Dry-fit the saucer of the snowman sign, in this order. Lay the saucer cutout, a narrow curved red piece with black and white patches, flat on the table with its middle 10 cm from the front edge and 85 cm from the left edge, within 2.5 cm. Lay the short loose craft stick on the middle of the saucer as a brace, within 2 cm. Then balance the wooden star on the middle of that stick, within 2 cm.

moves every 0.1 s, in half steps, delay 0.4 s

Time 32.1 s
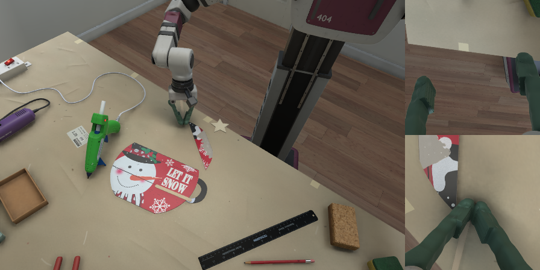C552 R491674395503597475401500488000e491602466 L658640284500600500403500526100e671592342

R485510526512514501500
R478510528512518501500
R475510526512520501500
R475510519510520500500
R473510518511522498500
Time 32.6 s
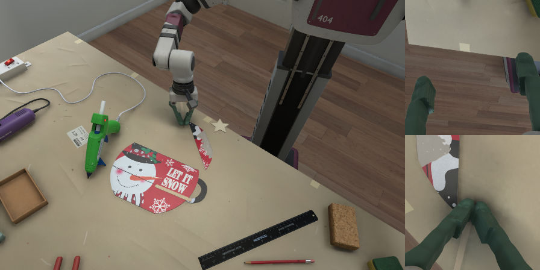C552 R490675396502598479400500491000e492604465 L659640283500600500403500525100e671592342

R473510518511524498500
R472510519512524501500
R474510521512522501500
R476510520510522500500
R481508516507514500500
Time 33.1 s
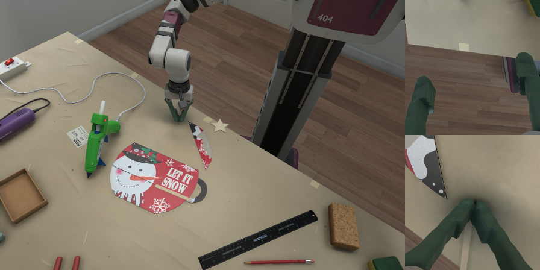C552 R486675400500599487401501510000e490602464 L659640284500600500403500526100e671592342

hold
hold
hold
R496508509
R499506512
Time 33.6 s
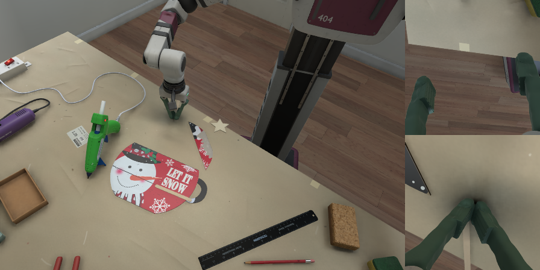C552 R483676403500600494404501526000e489601462 L659640284500600500403500526100e671592342

R503504514502502501500
R504504515
R504502512
R503498509
R500482510
R500466517501496498521
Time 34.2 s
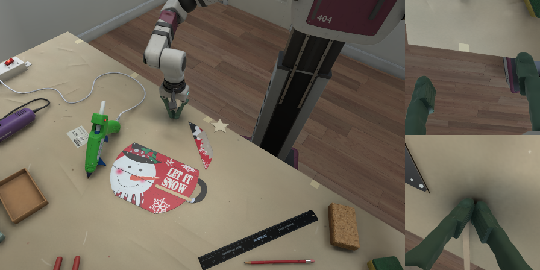C552 R483676404499600495404500527000e489601463 L658640284500600500403500526100e671592342

R503474548503488499500
R505492584504480501500
R506500601504476498500
R507502599504476498500
R505502581504482501500
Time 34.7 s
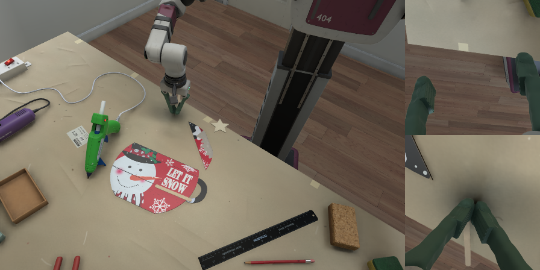C552 R483672407499600495403500526000e487596466 L658640284500600500403500526100e671592342

R502500557503488499500
R501500530503494499500
R502500508503498499500
R500500500
hold
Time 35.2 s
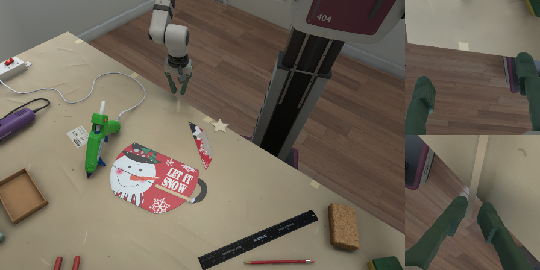C552 R485671432500600499400500506019e487577477 L658639284500600500403500526100e671592342

R500502500
R499510497500496500500
R501518496500494500500
R501520498500496500500
R500520500
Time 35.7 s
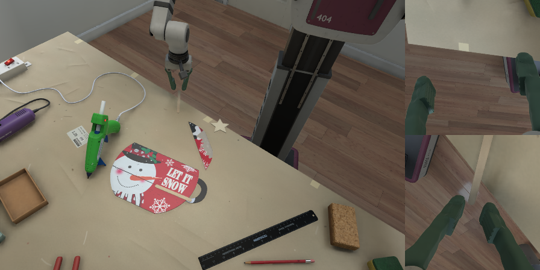C552 R485671435500600500400500503021e487574478 L658640284500600500403500526100e671592342

R500518500
R501516498
hold
hold
R500500500
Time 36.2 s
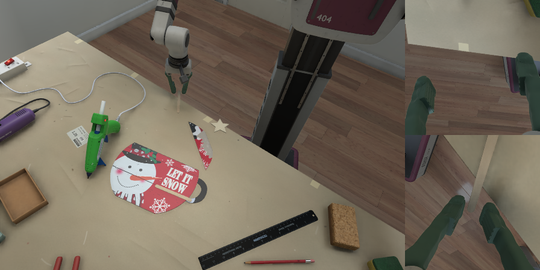C552 R485675435500600500400500500021e490581479 L658640284500600500403500526100e671592342

R500500500500500500486
hold
hold
hold
hold
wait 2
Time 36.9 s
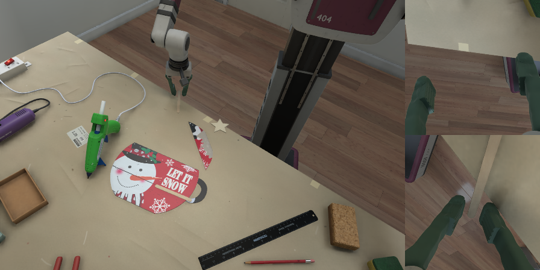C552 R485677435500600500400500500021e491584480 L658640284500600500403500526100e671592342

R500500500500500500497
R500500500500500500505
R500500500500500500497
R502500501500500500507
R502500501500500500497
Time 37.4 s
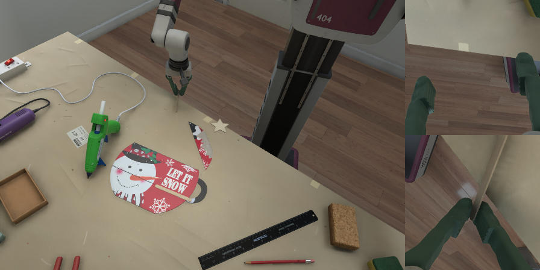C552 R485677435500600500400500500003e491584480 L658640284500600500403500526100e671592342

R500500500
hold
R500500500500500500507
hold
hold
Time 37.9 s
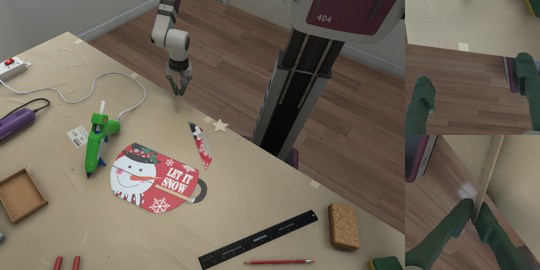C552 R485677435500600500400500500001e491584480 L658640284500600500403500526100e671592342

hold
hold
hold
hold
R496498502500500500522
